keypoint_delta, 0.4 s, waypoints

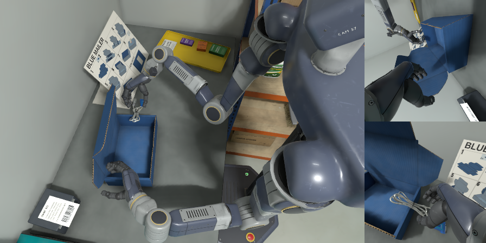R -184 861 612, -1 86 -50, -100 0 2, 49, tips 15 15 124, 21 79 125, 4 78 125, -12 79 122, -27 81 110. L -226 788 255, -93 32 17, -18 0 -98, 59, tips 15 -10 125, 21 -84 125, 4 -84 125, -13 -85 122, -27 -87 109. Base. Camera 1760, 1 85 52, 100 -1 0

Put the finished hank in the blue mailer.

R500523488504499499495499500t500500500i500500500m500500499r500500500l500500500 L500500500t500500500i500500500m500500500r500500500l500500500 B500500500
